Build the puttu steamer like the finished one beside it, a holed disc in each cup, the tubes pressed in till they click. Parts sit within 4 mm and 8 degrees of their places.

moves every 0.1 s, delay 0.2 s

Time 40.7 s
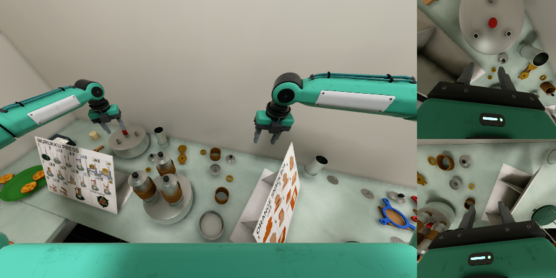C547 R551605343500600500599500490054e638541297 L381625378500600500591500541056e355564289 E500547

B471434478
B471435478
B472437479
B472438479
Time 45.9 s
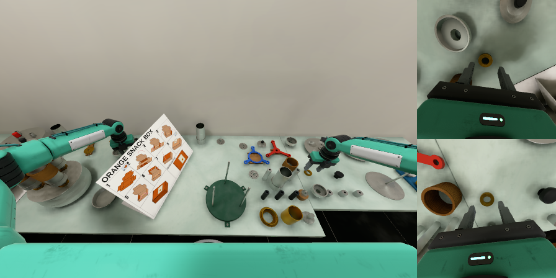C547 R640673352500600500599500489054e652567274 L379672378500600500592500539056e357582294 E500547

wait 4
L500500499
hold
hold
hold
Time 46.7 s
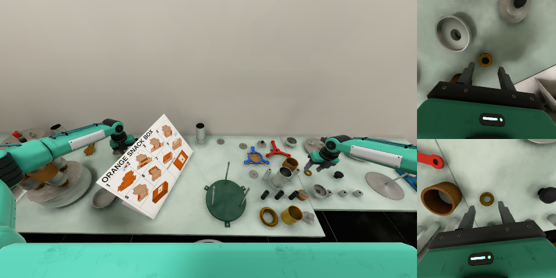C547 R639673352500600500599500489054e652567274 L379672378500600500592500539056e357582294 E500547

R500504500 L499505499
R501511501 L499513499
R502518501 L498520499
R502521501 L498523500e509509507
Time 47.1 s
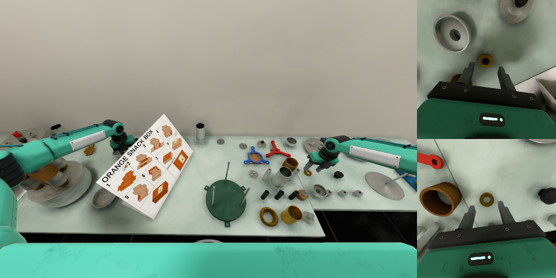C547 R640675352500600500599500489054e651568275 L379675378500600500592500539056e357584295 E500547

R500515501 L499517499
R500508499 L500507499
hold
hold
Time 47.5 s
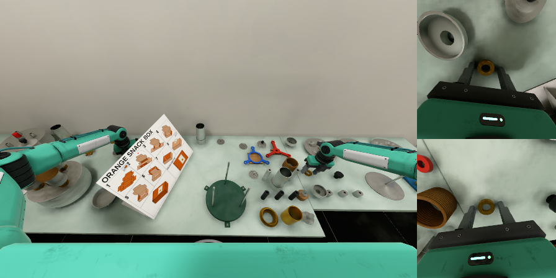C547 R640683352500600500599500489054e650571278 L379683377500600500592500539056e359587296 E500547

hold
hold
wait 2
R500499499500501500460 L500499499500500500460
R500499499500501500460 L500499499500500500460
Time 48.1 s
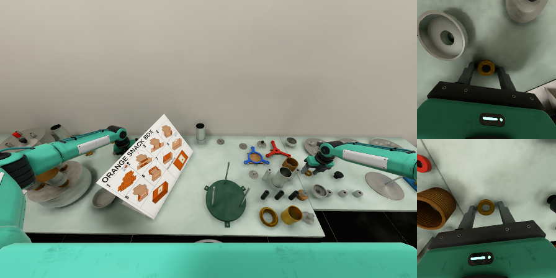C547 R640683352500600500599500489054e650571278 L379683378500600500592500539056e359587296 E500547

R499499499500500500460 L500499499500500500460
R499499499500499500490 L500499499500500500490
R500496499500500500490 L500496499500500500490
R500489499500500500490 L500491499500500500490
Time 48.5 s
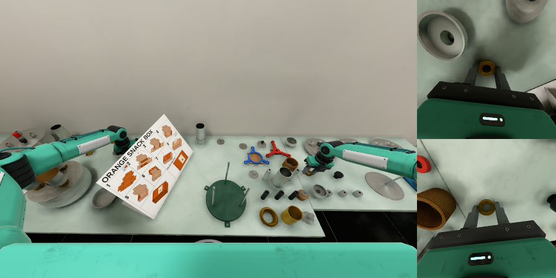C547 R640683352500600500599500489038e650571278 L379683378500600500592500539039e360587296 E500547

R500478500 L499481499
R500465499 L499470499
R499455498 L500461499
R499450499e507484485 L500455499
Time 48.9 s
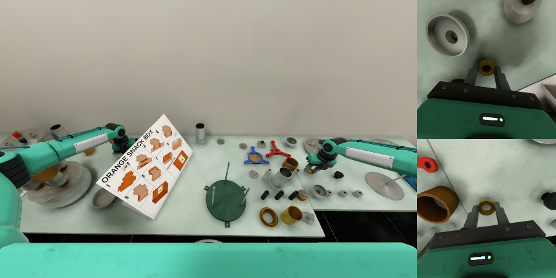C547 R640676352500600500599500489038e651569276 L379677377500600500592500539039e358585295 E500547

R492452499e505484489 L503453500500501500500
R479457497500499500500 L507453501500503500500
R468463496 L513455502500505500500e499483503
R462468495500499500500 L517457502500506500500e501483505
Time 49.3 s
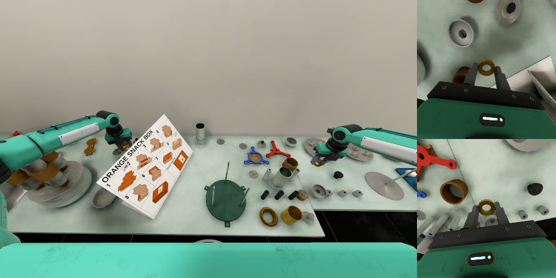C547 R636653352500600501599500489038e654562268 L380655378500600500593500537040e353576292 E500547

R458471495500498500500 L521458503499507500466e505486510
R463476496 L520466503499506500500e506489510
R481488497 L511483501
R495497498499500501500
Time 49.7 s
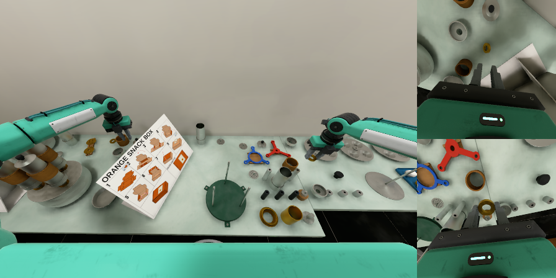C547 R621642351501600501600499491038e655559267 L388639380500600500596500529010e354570293 E500547

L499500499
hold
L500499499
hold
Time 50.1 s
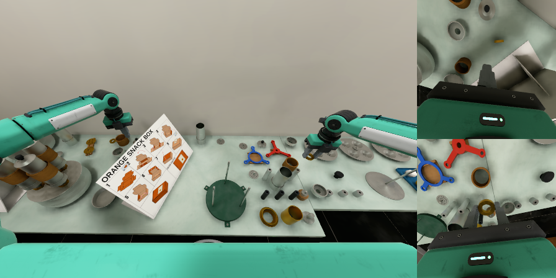C547 R618640350500600500600500491038e654559268 L389636380500600500596500528000e354568294 E500547

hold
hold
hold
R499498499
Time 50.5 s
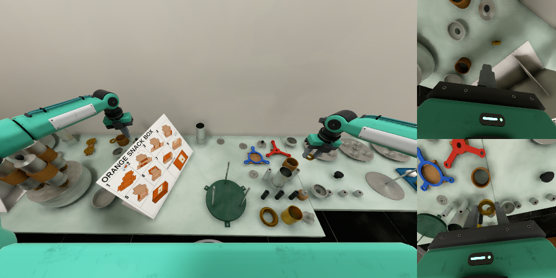C547 R618640350500600500600500491038e654559268 L390636380500600500596500528000e354568295 E500547

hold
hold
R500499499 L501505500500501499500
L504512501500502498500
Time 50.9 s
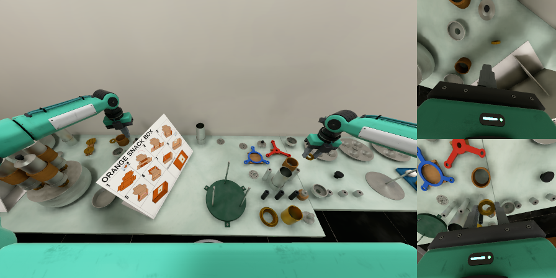C547 R618640350500600500600500491038e654559268 L390636380500600500596500528000e354568295 E500547

L508523504499503496500
L510532507498504494500
L512540508498505493500
L513544508498506492500
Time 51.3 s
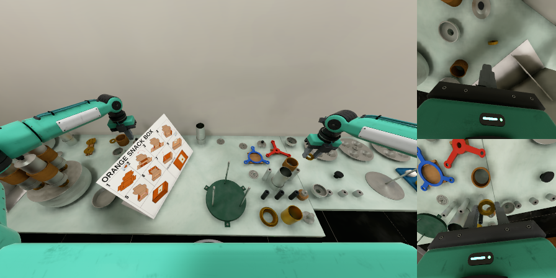C547 R618640350500600500600500491038e654559268 L393646382506600497597495524000e357573298 E500547

L513545505499506493500e518522514
L511542501499505495500
L507534499
L504527498
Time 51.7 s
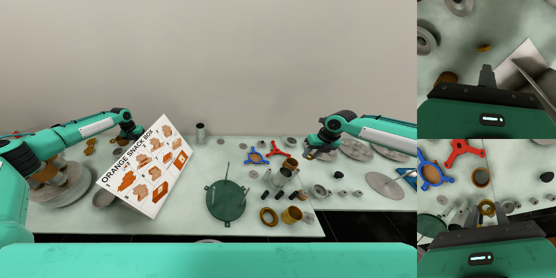C547 R618640350500600500600500491038e654559268 L398664385514599494598487516000e363581302 E500547

L503518498501500499500
L502512497
L501506498
hold
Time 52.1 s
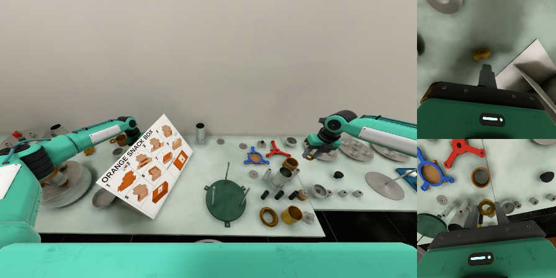C547 R618640350500600500600500491038e654559268 L400676384517598494598484515000e367588304 E500547

hold
L498499503
L495499506
L494499508
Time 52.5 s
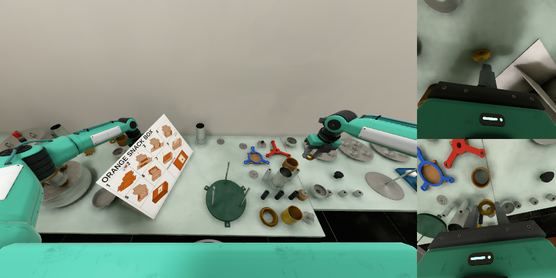C547 R618640350500600500600500491038e654559268 L400676385516598494598485515000e368589304 E500547

L493499509
L494499509
L495499507
L497499503
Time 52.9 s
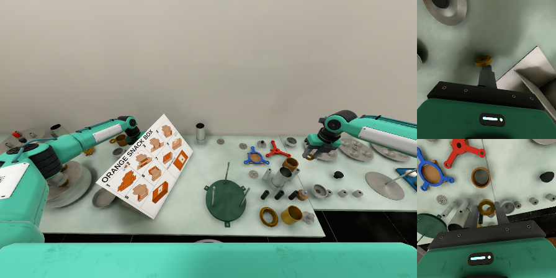C547 R618640350500600500600500491038e654559268 L397676389517598494598484515000e371589307 E500547

L499499500
hold
hold
hold
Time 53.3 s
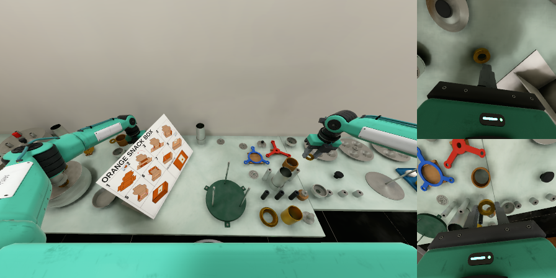C547 R618640350500600500600500491038e654559268 L396676390517598494598484515000e371589307 E500547

hold
L499494499
L498487500500500501522
L495477501501500503500e496486502
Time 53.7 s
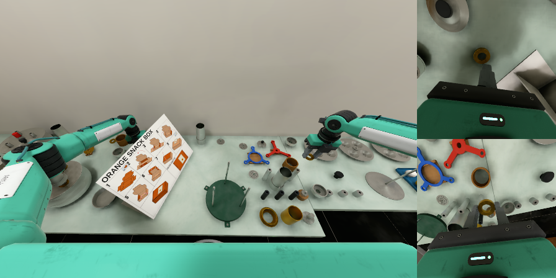C547 R618640350500600500600500491038e654559268 L396676390516598494598485515000e371589307 E500547

L493470503502500505540e494481501
L492468507503500508533
L492472510504500510500
L493480510503500508500
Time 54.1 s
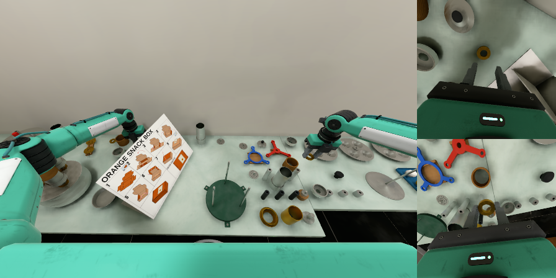C547 R618640350500600500600500491038e654559268 L394664392509600497599492514055e368581307 E500547

L496488507502500505500
L498494503
hold
hold
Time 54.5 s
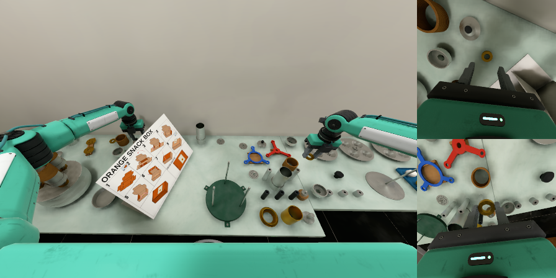C547 R618640350500600500600500491038e654559268 L392658396500600500599500514055e369578308 E500547

hold
hold
R494495498 L500499498500501500500
R486491497 L500498498500502500500
R474485496500499500500 L500496497500504500500
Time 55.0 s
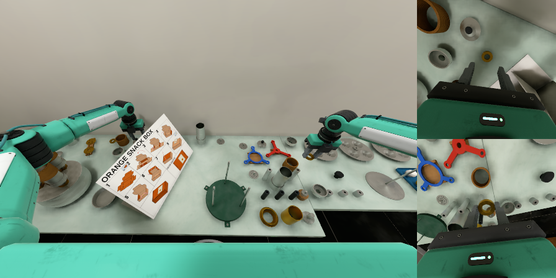C547 R618640350500600500600500491038e654559268 L392658396500600500599500514055e369578308 E500547

R463479496 L501496496500507500500
R456475495500499500500 L501501495500509500500
R453474494500498500500e491490521 L501506496500510500500
R453474494500498500500e490487522 L501507497500510500500
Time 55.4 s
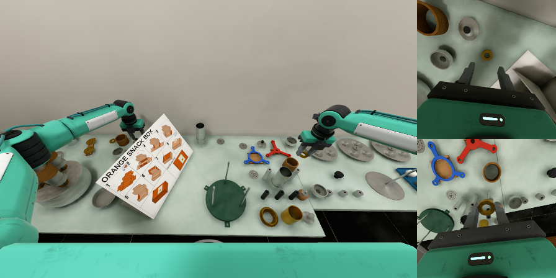C547 R602631348500600500600500493038e653557272 L392657395500600500600500504055e368578308 E500547

R453474494e487488526 L501507498500509500500
R453474494500499500500e485487527 L500506498500507500500
R453474494500498500500 L500506499501504500500
R453473494 L500512499500502500500
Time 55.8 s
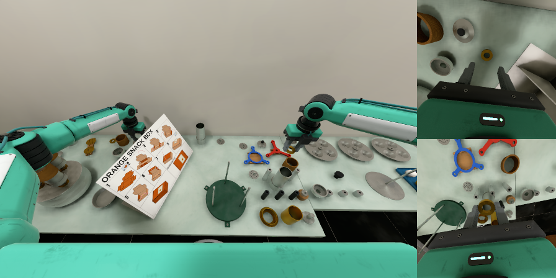C547 R581620346500600501600500495038e648551282 L393661394500600500600500490055e368579308 E500547

R454473494499498501500 L500516499e509506506
R456476494 L500519499
R461478495500499500500 L500519499
R472484496 L500515499
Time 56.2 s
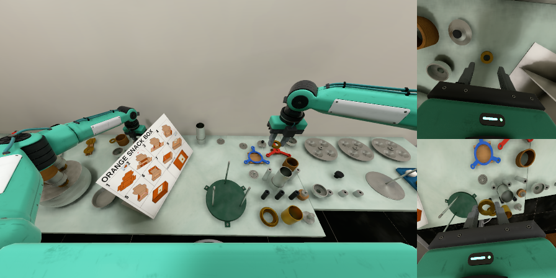C547 R561609344500600500600500498038e639545294 L393668394500600500599500488055e371582309 E500547

R482489497 L500508499
R492495498 L501502499
R499498499
hold
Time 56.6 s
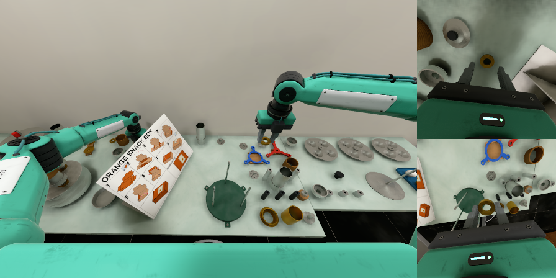C547 R552604343500600500600500498038e634542300 L393673394500600500599500489055e372585309 E500547

R501499499
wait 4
R501499499
R502499499
hold
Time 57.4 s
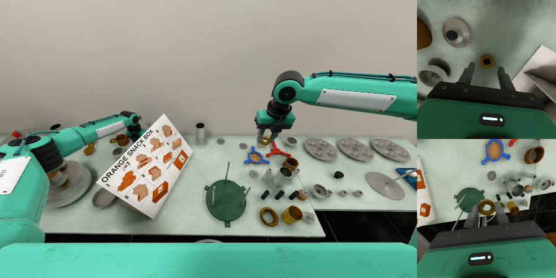C547 R552604343500600500600500498038e634542300 L393672394500600500599500489055e372585309 E500547

hold
hold
L500504499
L500511499
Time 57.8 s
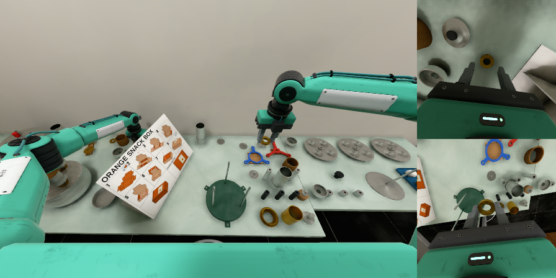C547 R552604343500600500600500498038e634542299 L393672394500600500599500489055e372585309 E500547

L501518499
L501521499
L500516499
L500508499
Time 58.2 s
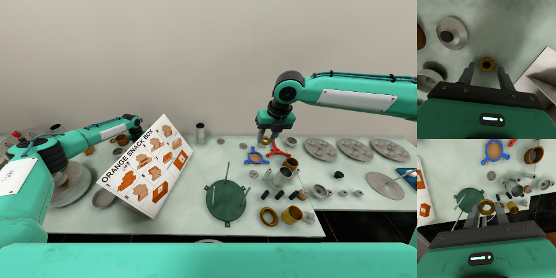C547 R552604343500600500600500498038e634542299 L393679394500600500599500489055e374587310 E500547

R500499498
hold
hold
L500499499
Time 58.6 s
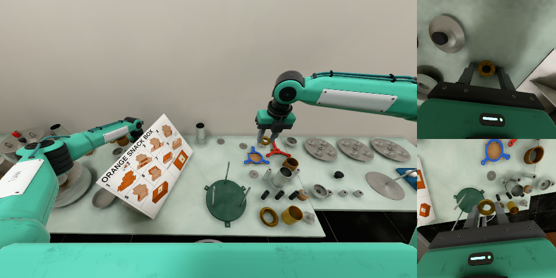C547 R552604343500600500600500498038e634542299 L393682394500600500599500489055e376590310 E500547

L500499499500500500460
L500499499500500500460
L500499498501500500460
L500499498501500500490
L500498499500500500490
